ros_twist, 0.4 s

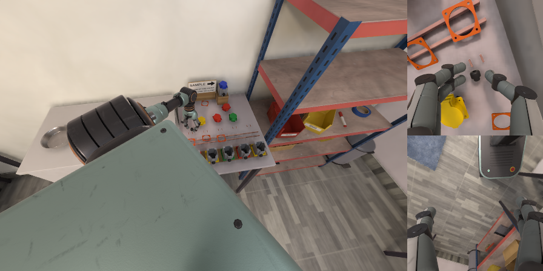R 181 -254 99, 1 0 -100, 0 100 0, 126, tips 0 -75 146, 12 74 147, -12 74 147. L 374 527 35, -10 -14 -98, -55 84 -6, 30, tips 0 25 145, 12 -23 147, -12 -23 147. Base. Head 51 57. Camera 95 56 795, 34 42 -84, 78 -63 0

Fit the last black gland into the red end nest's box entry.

right_twist: {linear: {x: 0.000, y: 0.000, z: 0.000}, angular: {x: 0.00, y: 0.00, z: 0.00}}
right_gripper: {position: 0.126}
right_thumb: {thumb_x: 0.000, thumb_y: 0.000, thumb_z: 0.000}
right_index: {index_x: 0.000, index_y: 0.000, index_z: 0.000}
right_middle: {middle_x: 0.000, middle_y: 0.000, middle_z: 0.000}
left_twist: {linear: {x: 0.002, y: 0.001, z: -0.035}, angular: {x: 0.00, y: 0.00, z: 0.00}}
left_gripper: {position: 0.030}
left_thumb: {thumb_x: 0.000, thumb_y: 0.000, thumb_z: 0.000}
left_index: {index_x: 0.000, index_y: 0.000, index_z: 0.000}
left_middle: {middle_x: 0.000, middle_y: 0.000, middle_z: 0.000}
cmd_vel: {linear: {x: 0.000, y: 0.000}, angular: {z: 0.000}}
head: {pan: 0.00, tilt: 0.00}
